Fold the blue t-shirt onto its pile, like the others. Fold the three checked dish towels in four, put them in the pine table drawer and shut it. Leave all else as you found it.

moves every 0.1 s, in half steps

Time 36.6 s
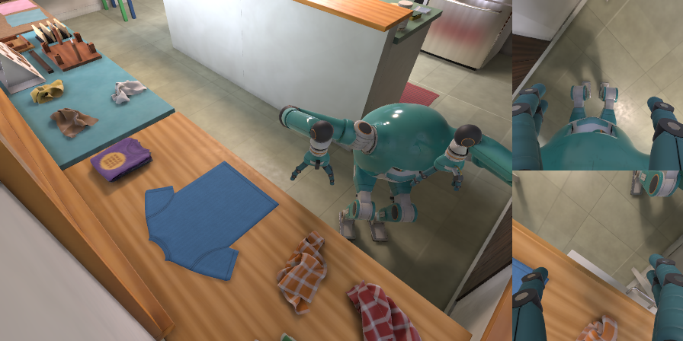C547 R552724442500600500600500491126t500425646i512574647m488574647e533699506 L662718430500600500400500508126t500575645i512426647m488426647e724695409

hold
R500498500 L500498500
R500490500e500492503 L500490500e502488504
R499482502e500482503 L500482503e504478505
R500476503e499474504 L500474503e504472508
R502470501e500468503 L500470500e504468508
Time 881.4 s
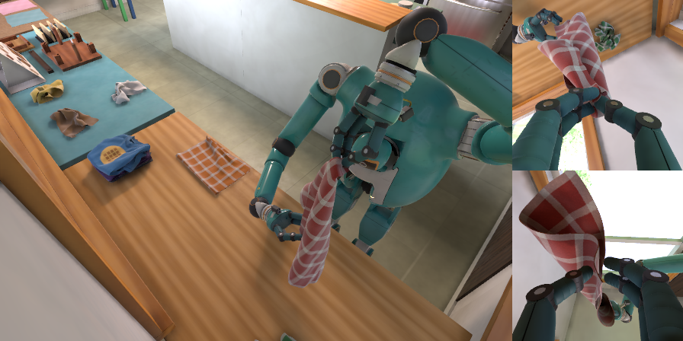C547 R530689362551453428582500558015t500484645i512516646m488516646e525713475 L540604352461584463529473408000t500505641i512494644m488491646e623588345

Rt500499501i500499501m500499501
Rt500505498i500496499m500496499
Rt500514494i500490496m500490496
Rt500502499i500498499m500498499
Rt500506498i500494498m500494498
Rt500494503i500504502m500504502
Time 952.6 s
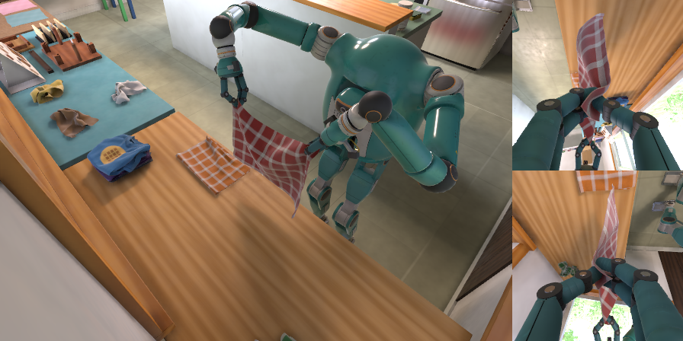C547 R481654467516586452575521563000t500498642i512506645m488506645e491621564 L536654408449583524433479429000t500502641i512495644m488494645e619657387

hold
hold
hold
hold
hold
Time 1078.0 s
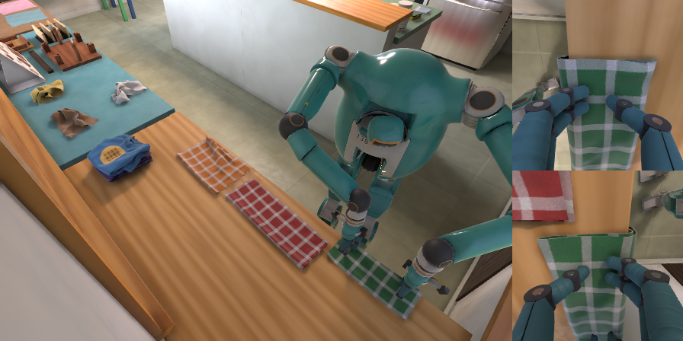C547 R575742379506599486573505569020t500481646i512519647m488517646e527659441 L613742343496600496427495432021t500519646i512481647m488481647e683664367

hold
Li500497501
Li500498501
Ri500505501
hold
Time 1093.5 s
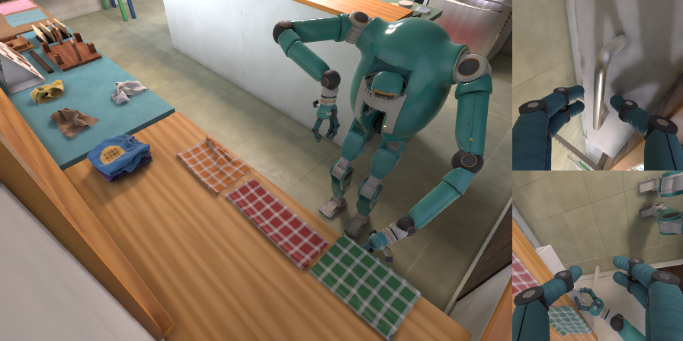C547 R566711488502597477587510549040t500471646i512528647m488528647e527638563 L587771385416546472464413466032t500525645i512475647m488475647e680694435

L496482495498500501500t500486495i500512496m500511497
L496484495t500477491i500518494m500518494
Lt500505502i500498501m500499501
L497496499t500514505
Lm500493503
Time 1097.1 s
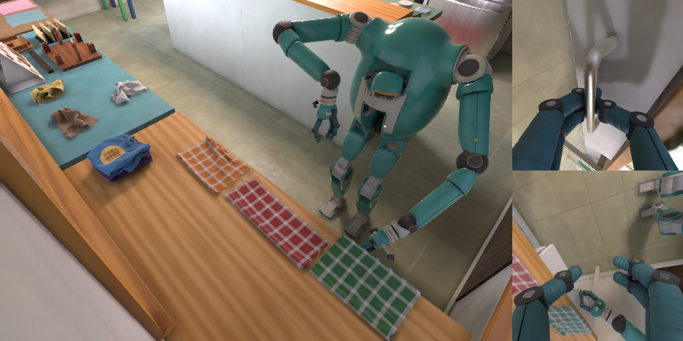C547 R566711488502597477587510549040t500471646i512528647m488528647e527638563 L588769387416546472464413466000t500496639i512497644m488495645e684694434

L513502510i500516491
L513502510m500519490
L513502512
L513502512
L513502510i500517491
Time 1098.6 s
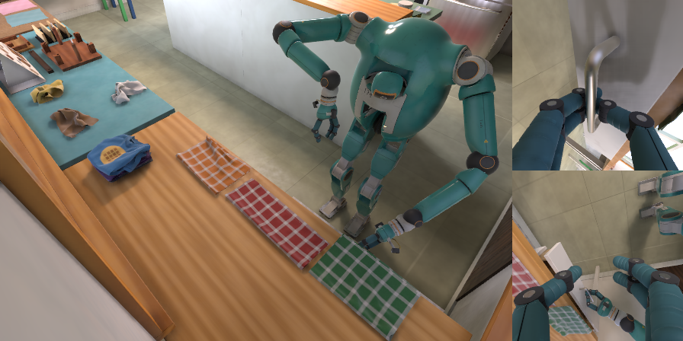C547 R566711488502597477587510549040t500471646i512528647m488528647e527638563 L595769393416546472464413466000t500497640i512498644m488495645e696697437

L513502510
L513502512
L513502512
L513502510
L513504510
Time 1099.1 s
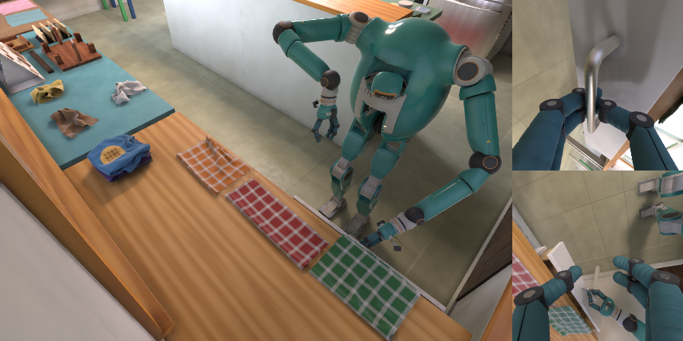C547 R566711488502597477587510549040t500471646i512528647m488528647e527638563 L597769395416546472464413466000t500497640i512498644m488495645e700698438

L513504510
L515502511
L515502511
L513504512
L513502510
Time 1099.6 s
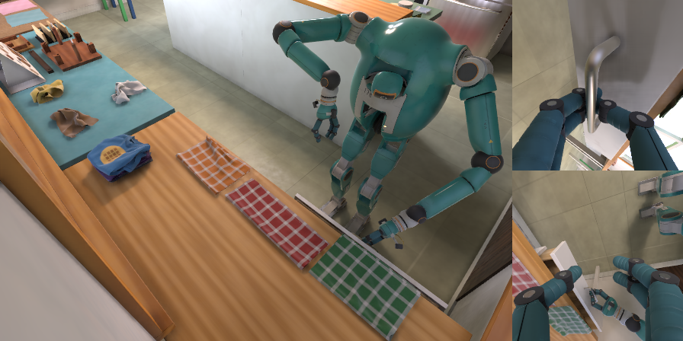C547 R566711488502597477587510549040t500471646i512528647m488528647e527638563 L600769397416546472464413466000t500497640i512498644m488496645e703699440

L513502510
L513504512
L513504512
L515504511502500499500
L514502509
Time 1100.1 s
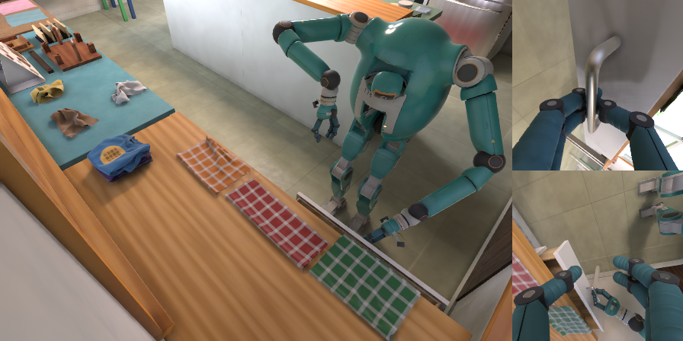C547 R566711488502597477587510549040t500471646i512528647m488528647e527638563 L602770400416546472464413466000t500497640i512498644m488496645e706700442

L513502510
L513502510
L513504512
L515504511
L514504509
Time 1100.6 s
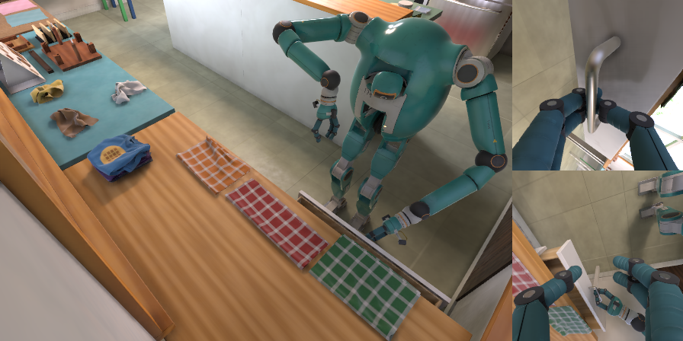C547 R566711488502597477587510549040t500471646i512528647m488528647e527638563 L604769402416546472464413466000t500497640i512498644m488496645e709701443

L513504510
L514504509
L515504511
L515504511
L515504511
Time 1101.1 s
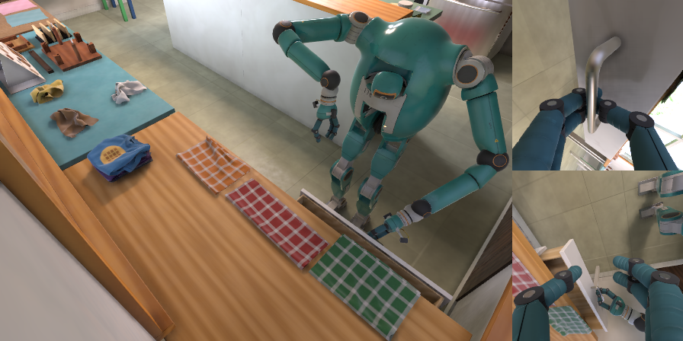C547 R566711488502597477587510549040t500471646i512528647m488528647e527638563 L606770404416546472464413466000t500497640i512498644m488496645e712702445

L514504509
L514504509
L515504511
L515504511
L514504509
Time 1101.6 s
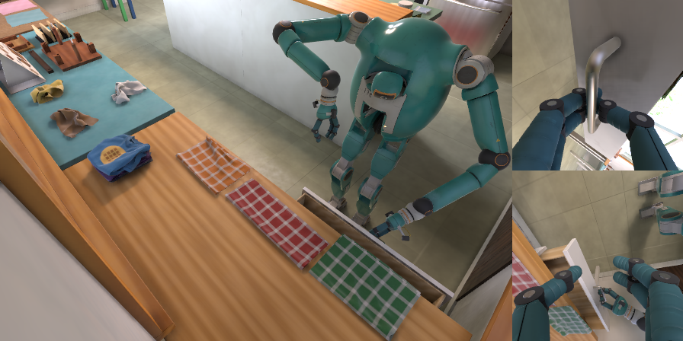C547 R566711488502597477587510549040t500471646i512528647m488528647e527638563 L609770406416546472464413466000t500497640i512498644m488496645e715703447

L514504509
L514504509
L515504511
L515504511
L515504511
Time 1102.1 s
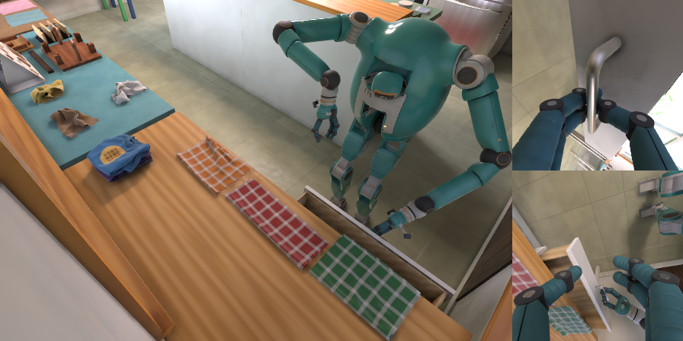C547 R566711488502597477587510549040t500471646i512528647m488528647e527638563 L611770408416546472464413465000t500497640i512498644m488496645e718703449

L514504509
L514504509
L514504509
L515504511
L515504511
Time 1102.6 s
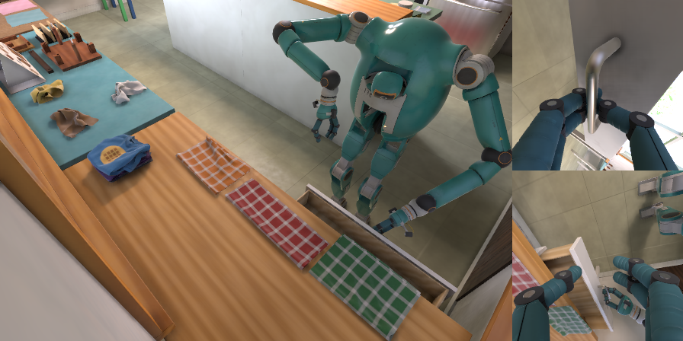C547 R566711488502597477587510549040t500471646i512528647m488528647e527638563 L613770410416546472464413466000t500497640i512498644m488496645e720704451

L515504511
L514504509
L514504509
L515504511
L515504511
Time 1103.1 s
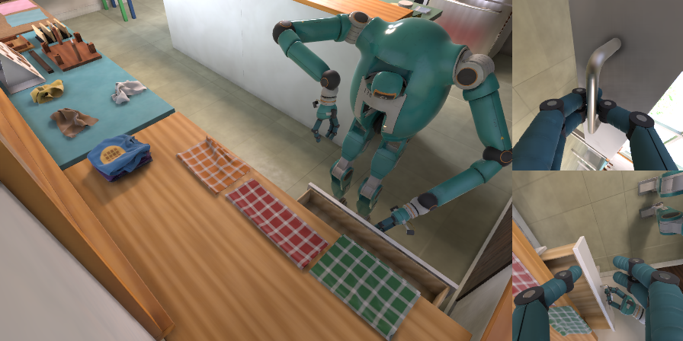C547 R566711488502597477587510549040t500471646i512528647m488528647e527638563 L615770412416546472464413466000t500497640i512498644m488496645e723704453

L515504511
L514504509
L514504509
L515504511
L515504511
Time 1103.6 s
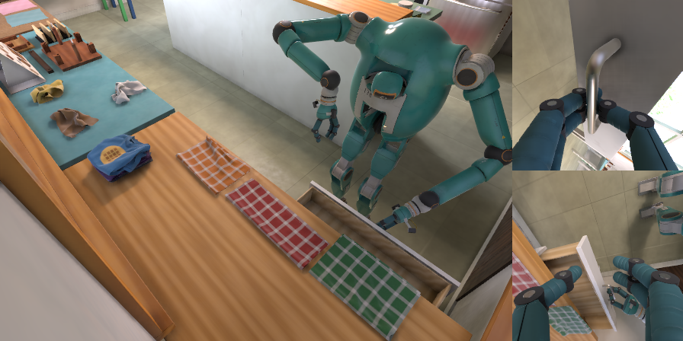C547 R566711488502597477587510549040t500471646i512528647m488528647e527638563 L618770414416546472464413466000t500497640i512498644m488496645e725704455

L515504511
L514504509
L514504509
L515504511
L515504511
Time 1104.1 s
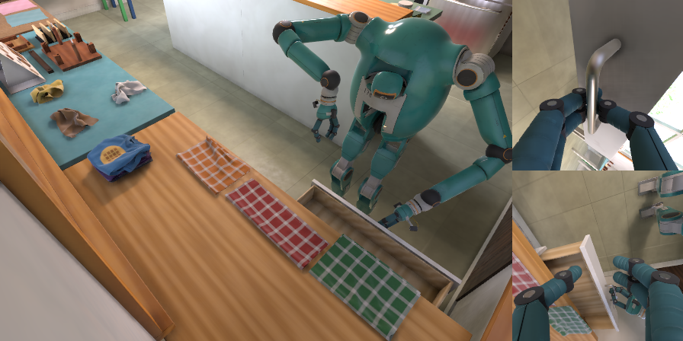C547 R566711488502597477587510549040t500471646i512528647m488528647e527638563 L620770417415546472464413466000t500497640i512498644m488496644e728704457

L515504511
L515504511
L513504512
L513504510
L515504511
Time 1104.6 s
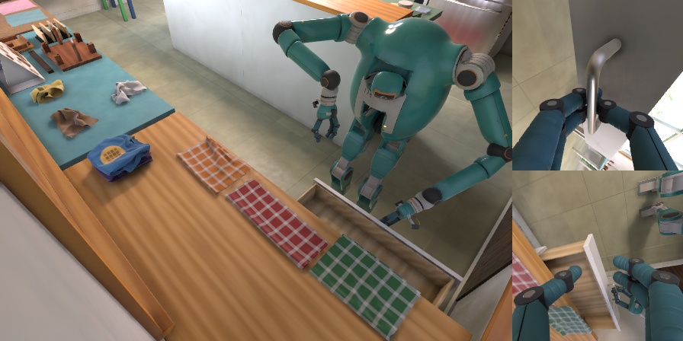C547 R566711488502597477587510549040t500471646i512528647m488528647e527638563 L622770419415546472464413466000t500497640i512498644m488496644e730704459

L515504511
L515504511
L514504509
L515504511
L515504511
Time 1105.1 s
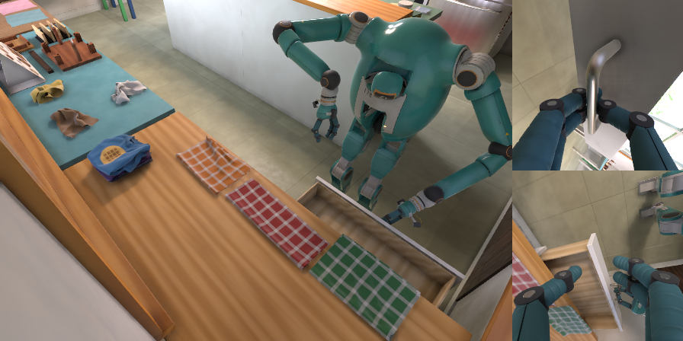C547 R566711488502597477587510549040t500471646i512528647m488528647e527638563 L625770421416546472464413466000t500497640i512498644m488496644e732704461

L513504512
L513504512
L515504511
L515504511
L514504509
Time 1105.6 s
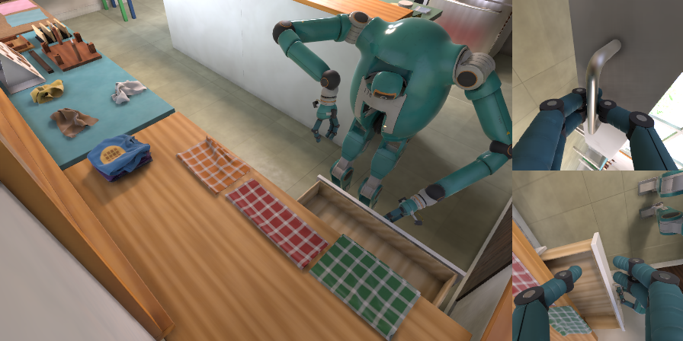C547 R566711488502597477587510549040t500471646i512528647m488528647e527638563 L627770423416546472464413466000t500497640i512498644m488496644e734704463

L513504510
L515504511
L515506511
L515504511
L513504512
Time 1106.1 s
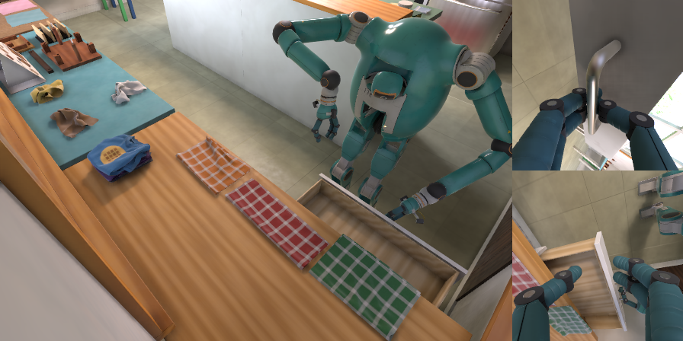C547 R566711488502597477587510549040t500471646i512528647m488528647e527638563 L629770425416546472464413466000t500497640i512498644m488497644e736704465

L515504511
L515504511
L513504512
L513504512
L515504511
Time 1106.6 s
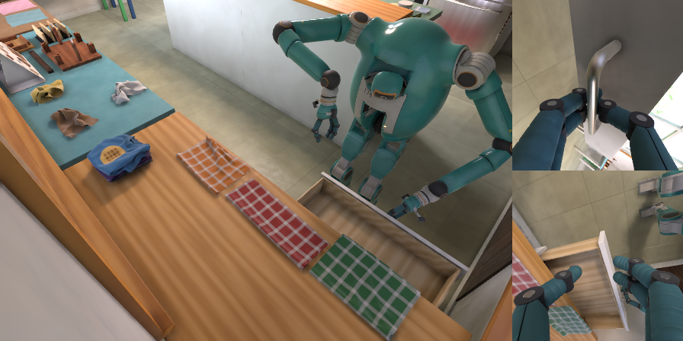C547 R566711488502597477587510549040t500471646i512528647m488528647e527638563 L631770427416546473464413466000t500497640i512498644m488497644e739703467

L515504511
L513504512
L513504510
L515506511
L515506511
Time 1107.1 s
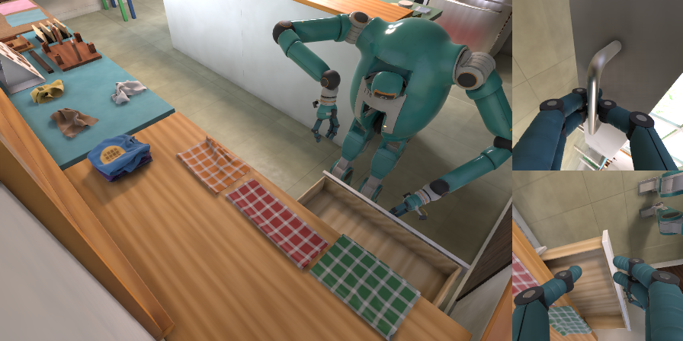C547 R566711488502597477587510549040t500471646i512528647m488528647e527638563 L634770429415546473464413466000t500497640i512498644m488497644e740703469

L515504511
L513504512
L515506511
L515504511
L516504513502498499500
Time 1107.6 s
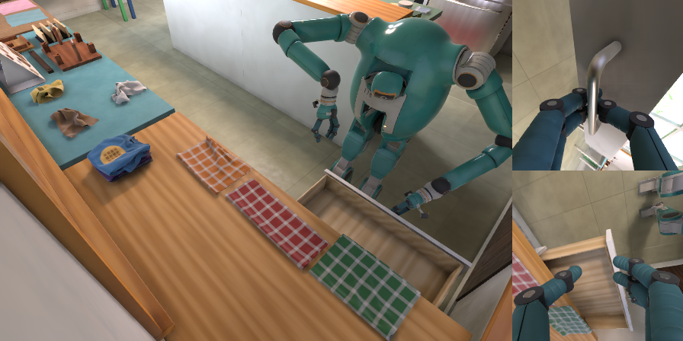C547 R566711488502597477587510549040t500471646i512528647m488528647e527638563 L636770431416546472464413466000t500497640i512498644m488497644e742702470

L513504512
L513506512
L513504510
hold
hold
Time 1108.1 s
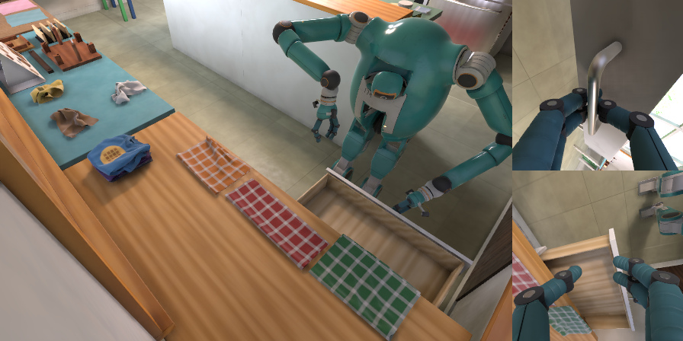C547 R566711488502597477587510549040t500471646i512528647m488528647e527638563 L638770433416546472464413465000t500497640i512498644m488497644e744702473

L506504504
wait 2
L508504505
L512504508
L513506512
L513504512
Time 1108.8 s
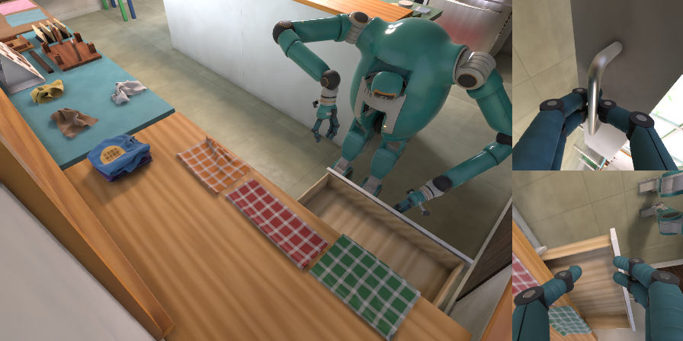C547 R566711488502597477587510549040t500471646i512528647m488528647e527638563 L639770434416546472464413465000t500497640i512498644m488497644e745701474

L513504512
L515504511
L513504512
L513506512
hold
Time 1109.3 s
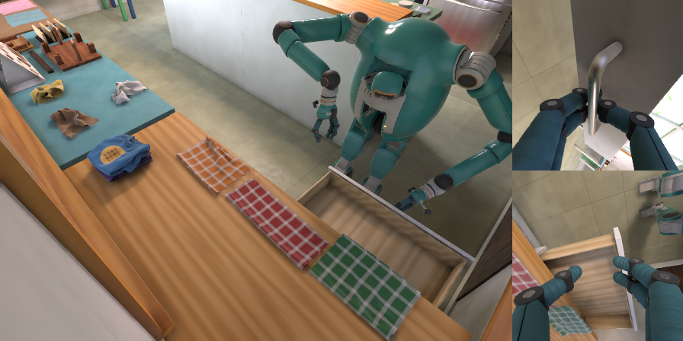C547 R566711488502597477587510549040t500471646i512528647m488528647e527638563 L641770436416546472465413465000t500497640i512498644m488497644e747701475

L508504505
L506504504
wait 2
Lt500489493i500512494m500513493
Lt500501500i500502499m500503498
Lt500513505i500493502m500494502
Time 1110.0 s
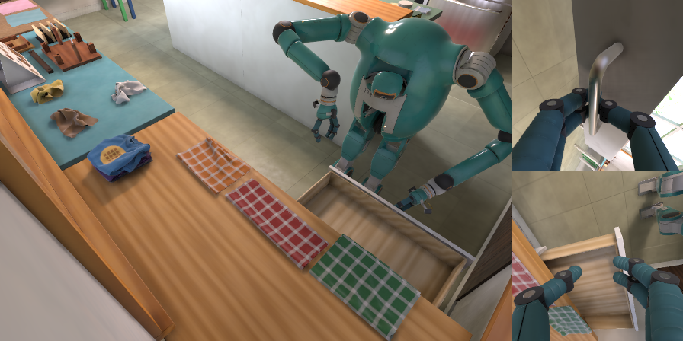C547 R566711488502597477587510549040t500471646i512528647m488528647e527638563 L642770437416546472464413465000t500499640i512496644m488496645e747700475

Lt500514505i500492502m500493502
hold
Lt500508503m500496501
Lt500506501i500495501m500495500
Lm500496500
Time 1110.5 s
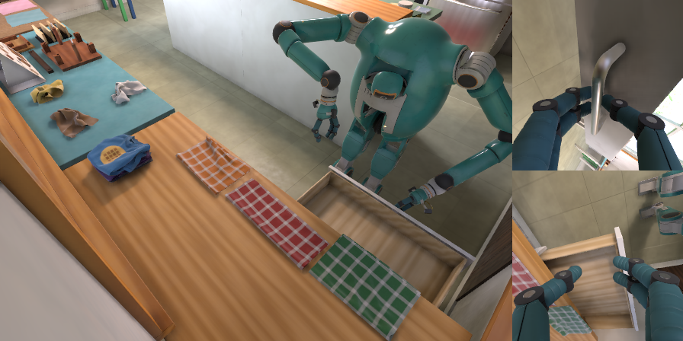C547 R566711488502597477587510549040t500471646i512528647m488528647e527638563 L642771437416546472464414465007t500513645i512489646m488489646e747700476

L501500502
Lt500502500i500497500m500497500
Lt500503500i500497500m500496500
Lm500497500
hold
Lt500503500i500497500m500498500
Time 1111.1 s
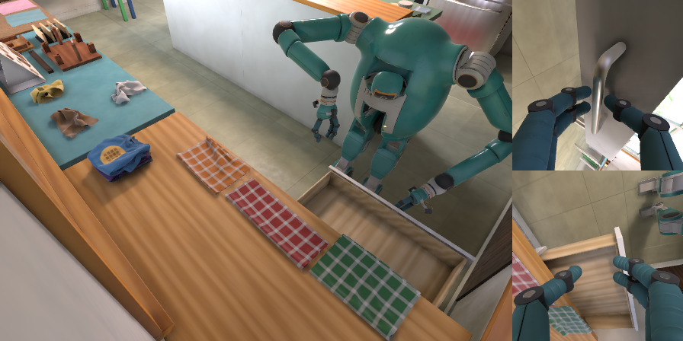C547 R566711488502597477587510549040t500471646i512528647m488528647e527638563 L642771437416546472464414465016t500517645i512484647m488483646e747700476

Lt500507500i500495500m500495500
L503500501t500505500i500498500m500498500
Lt500512500i500492500m500492500
Lt500512501
L500500500t500512501
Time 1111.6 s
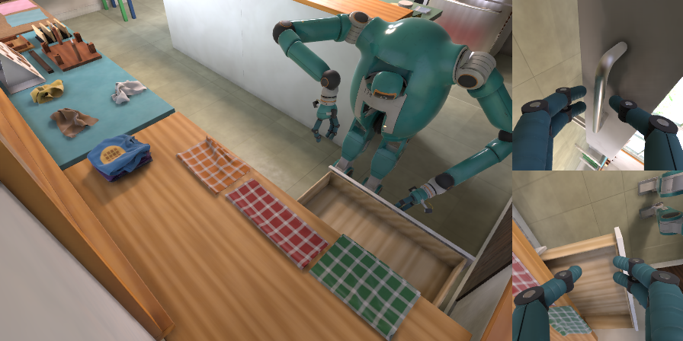C547 R566711488502597477587510549040t500471646i512528647m488528647e527638563 L643771438416546472464414465031t500525644i512476647m488476646e748700476

Li500498500
hold
hold
L502498499
L506494500
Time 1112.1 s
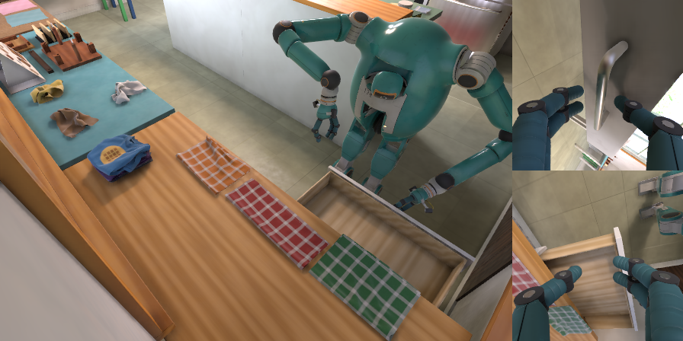C547 R566711488502597477587510549040t500471646i512528647m488528647e527638563 L643770438416546472464414465040t500531645i512474647m488474646e748700476

L514490503t500503501
L522488507t500501501
L529484508t500496500
L534482510t500494500
L524486508
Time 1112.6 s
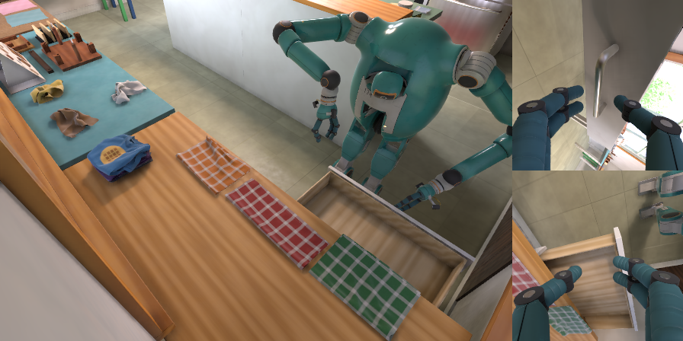C547 R566711488502597477587510549040t500471646i512528647m488528647e527638563 L650766440416546472464414465038t500529646i512474647m488474646e753694477

hold
hold
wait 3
L503500501
L505498502
L505498502
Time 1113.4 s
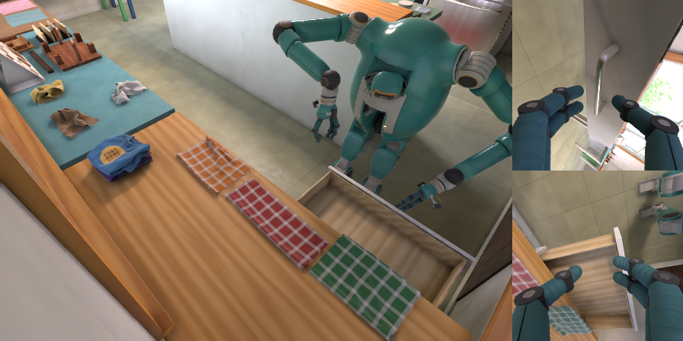C547 R566711488502597477587510549040t500471646i512528647m488528647e527638563 L651766440416546472464414465036t500527646i512474647m488474646e754693478

hold
hold
R479484519500496504500 L504472505500498496500
R459480539501490508500t500501500 L510444509503498492500t500499500m500501500
R454484548503488507500 L511434511505496490500
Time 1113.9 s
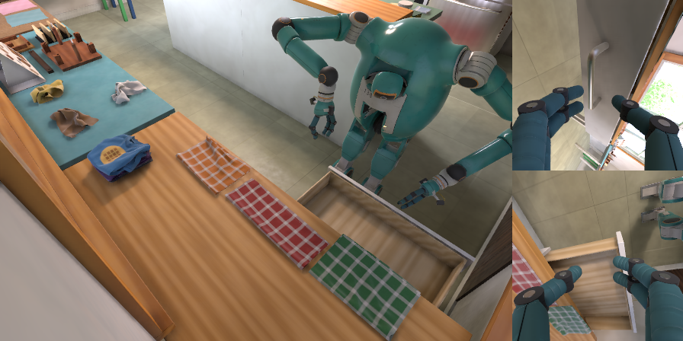C547 R562708492499597477585513552040t500471646i512528647m488528647e526636568 L652760441417549472462415464036t500527646i512474647m488474646e758690481

R458494546504488505500 L505436507506496487500
R458494542504490505500 L496438501504502481500
R458494540504490505500 L489438498501508476500
R462494540503492503500 L480436497500510472500e493498466
R462496540503492503500 L473436497499510470500e483502444
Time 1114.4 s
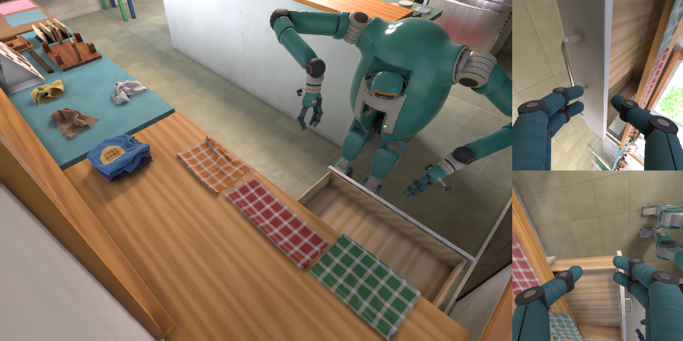C547 R551706504498598481579514560039t500472646i512528647m488528647e524633582 L651743442428565476445425463035t500526646i512474647m488475646e760688484

R463496538504492505500 L467438498499510470500e468506424
R464496535504490505500 L461442498501510470500e452508405
R466496535504490505500 L456446498501510470500e435508392
R466496535504492505500 L454452498501510470500e418508388
R469498531504492505500 L454462498501510470500e402506392
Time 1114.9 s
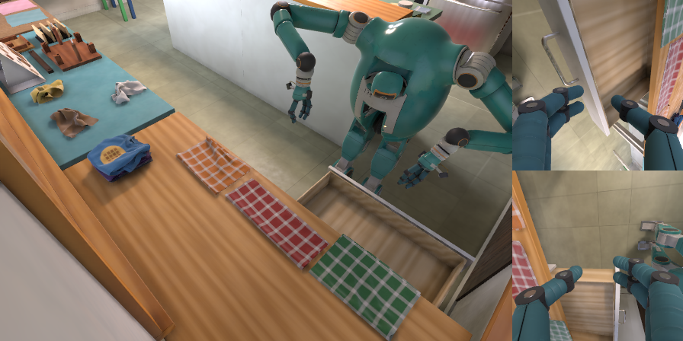C547 R541705514495598484573515567039t500472646i512528647m488528647e525630593 L640728442446582481424443469035t500526646i512474647m488475646e745690458

R473496530501492504500 L452470499499510470500e395502401
R474496527501492504500 L452478497497518475500e403498422
R473496525503492503500 L452482497495526482500
R475498525503494501500 L450486498494528485500
R477496524501494502500 L445486496494528485500
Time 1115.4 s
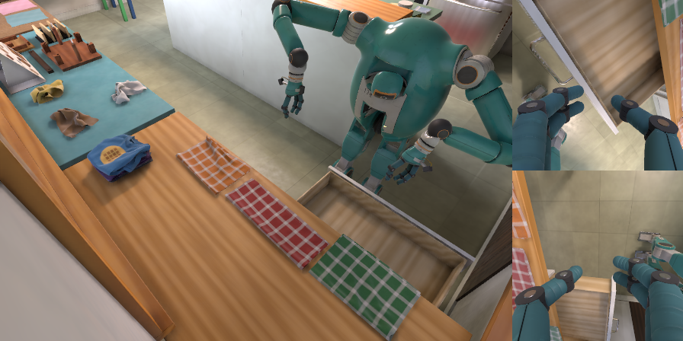C547 R534704521493599485567515573039t500472646i512528647m488528647e527629601 L628722441462591486409460486035t500526646i512474647m488475646e720690439

R476496522501492502500 L441486497495528487500
R474498521503492501500 L439488498495530487500
R476498520503494503500 L435488497495530487500
R478496519501494504500 L432488496495528487500
R478496519501492502500 L428490496494528485500
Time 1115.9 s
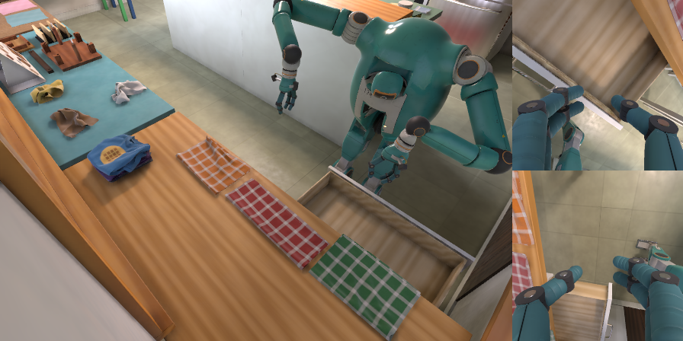C547 R527703527492599486562516577039t500472646i512528647m488528647e529628607 L611719440471595491405472513035t500526646i512474647m488475646e696687430

R478498519501492502500 L426492497494528485500
R479498517503492503500 L421492496493528488500
R480498514503494503500e505490509 L419492495493528488500
R482498514501494502500 L417492496495528487500
R484498513501492502500 L415492497495528487500
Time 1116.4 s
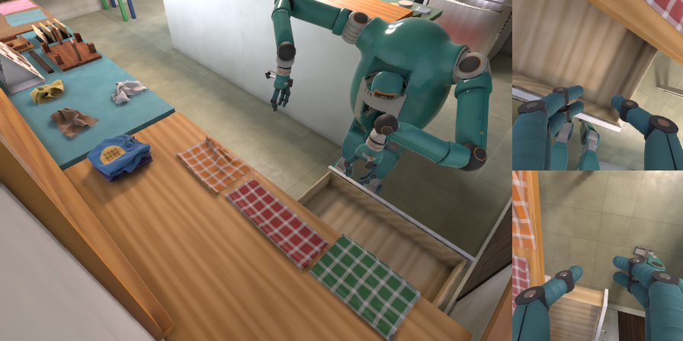C547 R522703532491599487556515581039t500472646i512528647m488528647e530626611 L589717439482598492409486539035t500526646i512474647m488475646e669680428

R483498511501492502500 L412494495493528488500
R482498509501494502500 L408496495493528488500
R484498508503494501500 L405496494493528488500
R488498507503494503500 L412496494494526490500
R493500503501496502500 L445498498495516493500
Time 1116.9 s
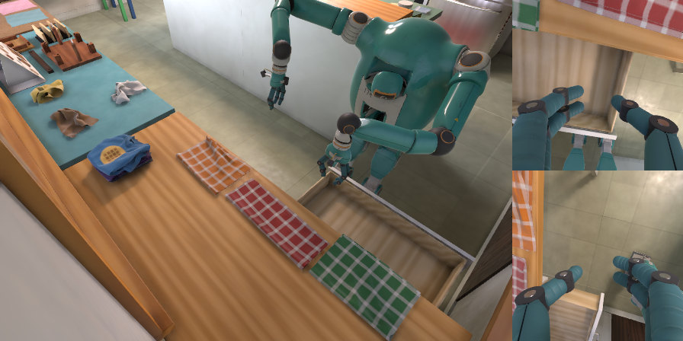C547 R517702534490599489550515585039t500472646i512528647m488528647e531626612 L565716437493599491422500562035t500526646i512474647m488475646e642669436

R498500501 L480500499
hold
L504500499501500502500
L502500499
hold
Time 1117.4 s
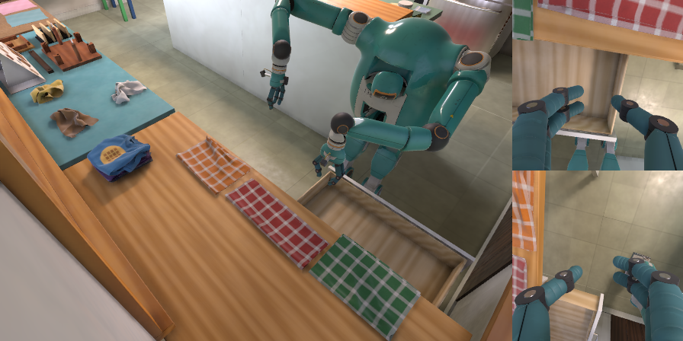C547 R517702534490599488550515586039t500472646i512528647m488528647e531626613 L563716437493599491423501564035t500526646i512474647m488475646e640668438

hold
R500502500
hold
R500502500
R500502500
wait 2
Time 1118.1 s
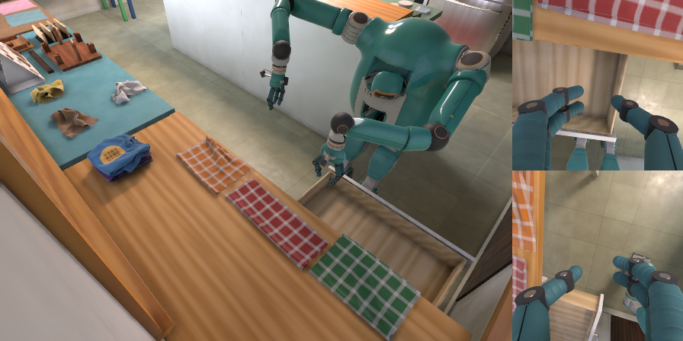C547 R517703535490599488550515585039t500472646i512528647m488528647e531626613 L563716437493599491423501564035t500526646i512474647m488475646e640668438

B504500499
B514501495
B529501489
B543501484
B553501481
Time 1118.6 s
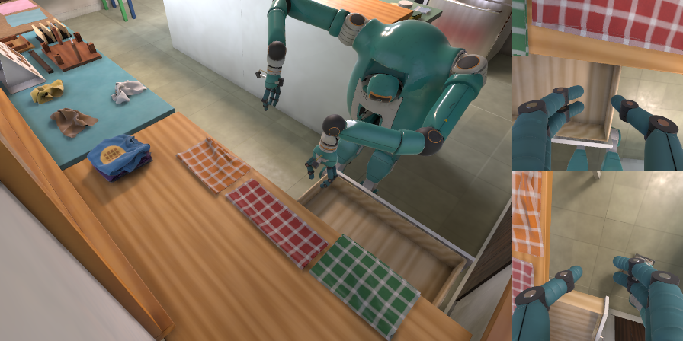C547 R510702531490599488552515584039t500472646i512528647m488528647e525626608 L552715432492599491425501566035t500526646i512474647m488475646e629668430

B557501479
B557501479
B550501482
B540501485
B527501490
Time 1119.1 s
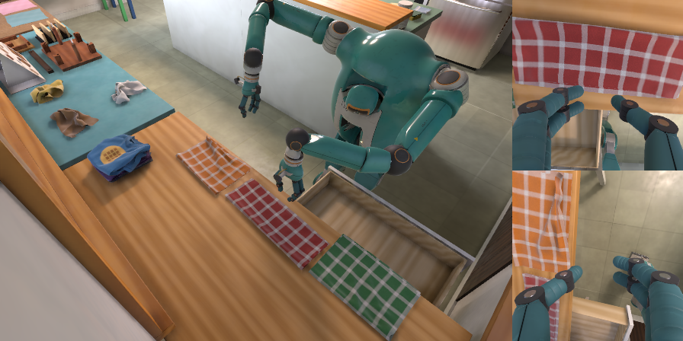C547 R488703520489599489558515580039t500472646i512528647m488528647e510626597 L523716419493599492430501571035t500526646i512474647m488475646e601668412

B511501495
hold
hold
hold
hold
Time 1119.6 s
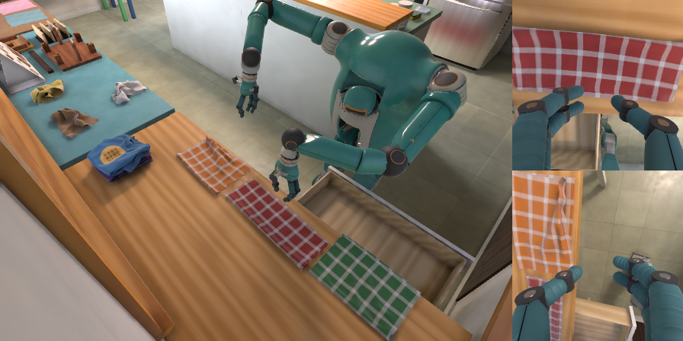C547 R487702521489599489559515580039t500472646i512528647m488528647e509626596 L521715419492599491431501572035t500526646i512474647m488475646e598667410

hold
hold
hold
hold
hold
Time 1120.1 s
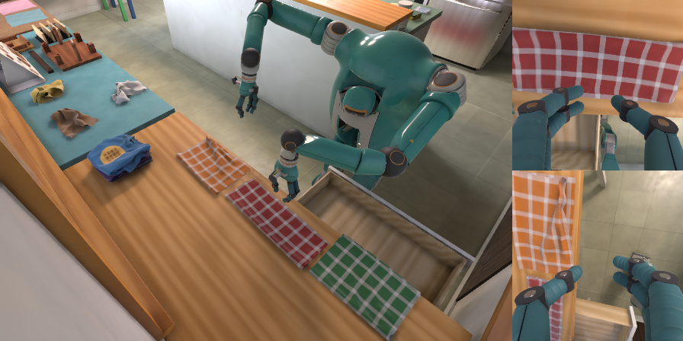C547 R486703520489599489559515580039t500472646i512528647m488528647e509626596 L521715418492599491431501572035t500526646i512474647m488475646e598668410

E499500
E484502
E458504
E433507
E425507
